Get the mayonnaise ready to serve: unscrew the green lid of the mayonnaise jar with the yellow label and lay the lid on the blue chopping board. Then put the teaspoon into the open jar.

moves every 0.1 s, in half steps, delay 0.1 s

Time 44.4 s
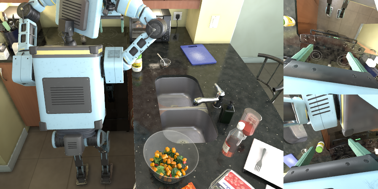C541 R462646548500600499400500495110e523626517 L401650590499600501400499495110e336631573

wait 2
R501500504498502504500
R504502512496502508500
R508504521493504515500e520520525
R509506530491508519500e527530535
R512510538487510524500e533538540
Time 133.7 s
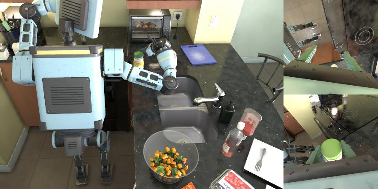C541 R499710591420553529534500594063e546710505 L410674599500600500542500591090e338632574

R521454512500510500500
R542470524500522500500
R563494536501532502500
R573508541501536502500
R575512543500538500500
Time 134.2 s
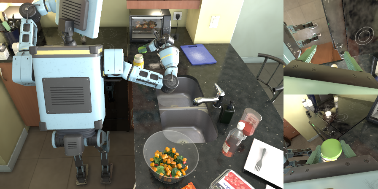C541 R508702596426553541548500588063e547709506 L409674599501600500542499591090e338632574

R575512543500540500500e499498491
R575510543500538500500e500494490
R576512542500538500500
R576510542500538500500 L500500500
R576512542500538500500
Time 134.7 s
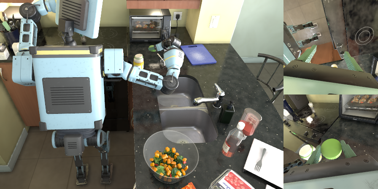C541 R528705607444553564575501566063e547709504 L409674599501600500542499591090e338632574

R576510542502538499500
R577510539502538499500
R578512538500538500500
R578512538500540500500
R577510539500540500500
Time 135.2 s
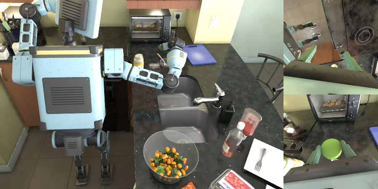C541 R549708618469553579593500536063e547707506 L409674599500600500542499591090e338632574

R575510537500538500500
R577512536500538500500
R579512535500538500500
R579510535500538500500
R579510535500538500500
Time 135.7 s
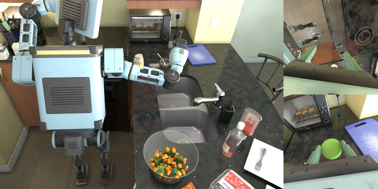C541 R571712628499553585600501501063e549702511 L409674599500600500542499591090e338632574

R579512535500538500500
R578512533500538500500
R578512533500540500500
R578510533500540500500
R578512533500538500500
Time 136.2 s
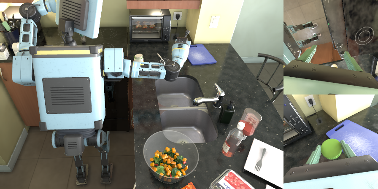C541 R592715637529553580594501466063e550694521 L409674599500600500542499591090e338632574

R576512532498538501500
R578512530497538500500
R576516532499540498500e477462595
R572524529500538500500e468480604
R557540525500530500500
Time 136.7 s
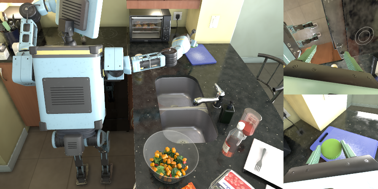C541 R613718645555553565576500435063e547682542 L409674599500600500542499591090e338632574

R540554518500522500500
R521564509500512500500
R508562504
R502548499
R499530498
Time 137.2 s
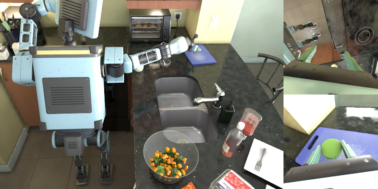C541 R622732649565553555564500424063e539686560 L409674599500600500542499591090e338632574

R499514498
R498506501
hold
hold
hold
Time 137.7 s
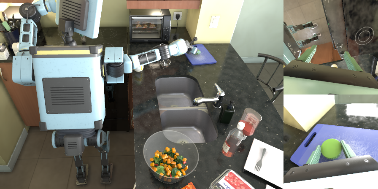C541 R622736649565553555564500424063e538688561 L409674599500600500542499591090e338632574

R500504500
R500510500
R500512500
R500512500
R500512500
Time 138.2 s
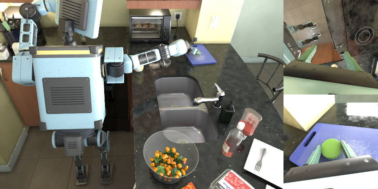C541 R622738649565553555565500424063e538689562 L409674599500600500542500591090e338632574

R500500500
hold
hold
hold
hold
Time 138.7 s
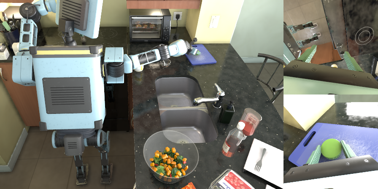C541 R622738649565553555564500424063e538689562 L410674599500600500542500591090e338632574

hold
R500500500500500500522
hold
hold
hold
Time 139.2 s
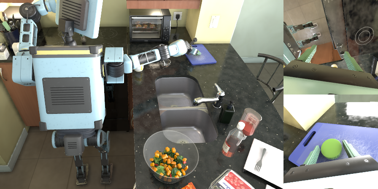C541 R622738649565553555564500424082e538689562 L409674599500600500542499591090e338632574

R500498500
R498490497
R494478495
R485460489498504501500
R471448484500508503500
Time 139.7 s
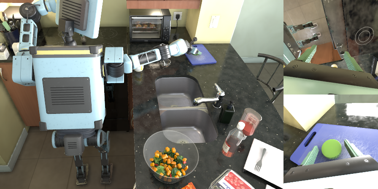C541 R622736648565553555564500424085e539687560 L410674599500600500542500591090e338632574

R451456479497518507500
R435472478494530509500
R424482480494536509500
R424490480494538509500
R424492480494538512500e492488516
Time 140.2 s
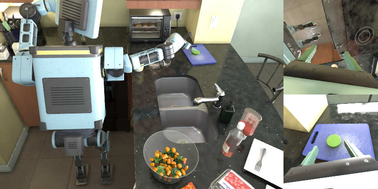C541 R608726643571558539548501412085e543678551 L409674599500600500542500591090e338632574

R424492480494536512500e487484524
R423494478494536512500e484480526
R420492481494538512500e478478535
R420494481492538513500e475480540
R420494481491538511500e472480540
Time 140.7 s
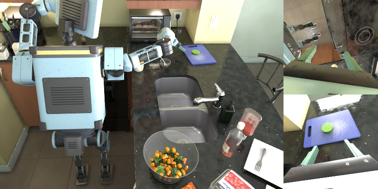C541 R587723638574566512515500401085e540673556 L409674599500600500542500591090e338632574

R419494479492538513500e472484540
R417496480494538512500
R417496480494536512500
R416492481492536513500
R416492481492538513500
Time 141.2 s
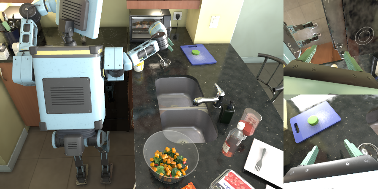C541 R566720633567573484482495402085e533668565 L409674599500600500542500591090e338633574

R416492481494538512500e463480538
R417494483494536512500e462474532
R420492484494536512500e460474531
R430492484495532511500e466476524
R442490487496526508500e473480517
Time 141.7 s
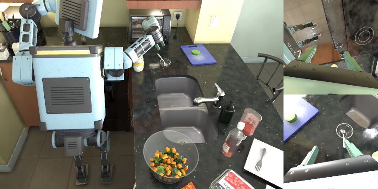C541 R544718628549577459451486414085e523663575 L409674599500600500542500591090e338632574

R460494492496518505500e479486512
R477498495498512504500e488490504
R489500498e492494503
R497500500
hold
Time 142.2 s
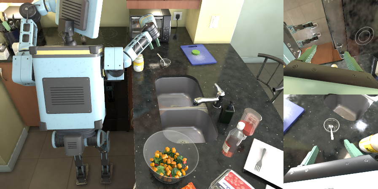C541 R534716626539578451439482423085e519659577 L409674599500600500542500591090e338632574

hold
hold
hold
R504506495500500500460
R506512488501502502460
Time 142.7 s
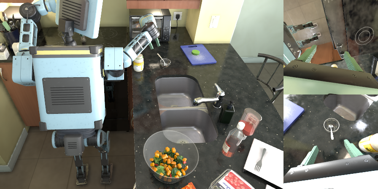C541 R534716626539578451439482423085e519659577 L409674599500600500542499591090e338632574

R512520479501504502460
R516528471500506500468
R520534469500506500500e519500482
R519534472e517498483
R513526481
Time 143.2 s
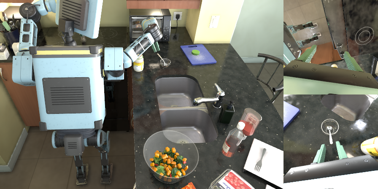C541 R537722620537578450437482425034e523660573 L410674599500600500542500591090e338633574

R508518487
hold
hold
hold
hold
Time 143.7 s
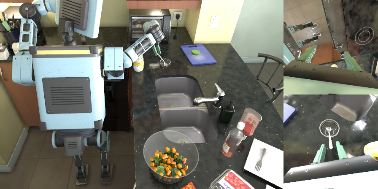C541 R539726617537578450436482425034e526660571 L410674599500600500542500591090e338632574

R500500500500500500466
hold
hold
hold
hold
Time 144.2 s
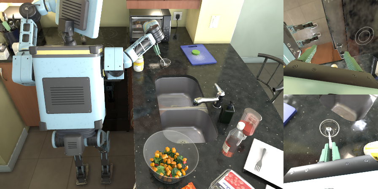C541 R539726617537578450436482425009e526660571 L409674599500600500542500591090e338632574

hold
hold
R500492500
R500480500e493484500
R500460500e488470496
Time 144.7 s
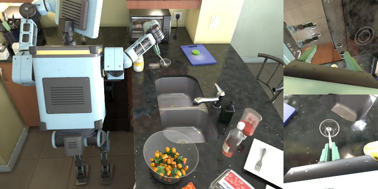C541 R539726617536578450436482425008e526660571 L409674599500600500542500591090e338632574

R499444498
R494432495503500505500
R486428488510500510500e500452466
R476432480516500516500e505442448
R467438474522502521500e517452434
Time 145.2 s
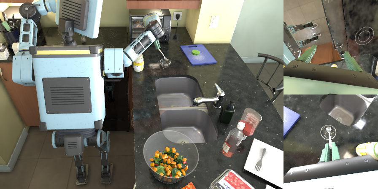C541 R538711616534581453437482424008e524650566 L410674599500600500542500591090e338632574

R465446471525502524500e524462427
R465450471525500524500e524472424
R463450472525500524500e519476427
R461450473524500527500e521486429
R463446472524500527500e527502431
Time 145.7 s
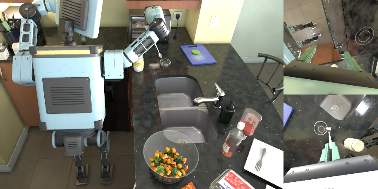C541 R528696609515595473440487421008e530640547 L410674599500600500542500591090e338632574

R463446472525500524500
R463450472525500524500
R461450473525500524500e525520443
R459456470525500524500e522518441
R457462467525500524500e524530444
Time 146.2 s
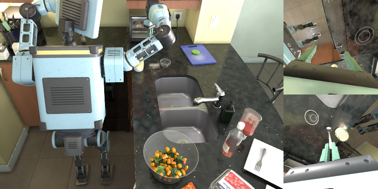C541 R518682602492600497443493418008e537644529 L410674599500600500542500591090e338632574

R455472464523500525500
R455482464523500525500e531560454
R460492467519500521500e523550457
R465496471516500516500e514536461
R475498479511500512500e505520469
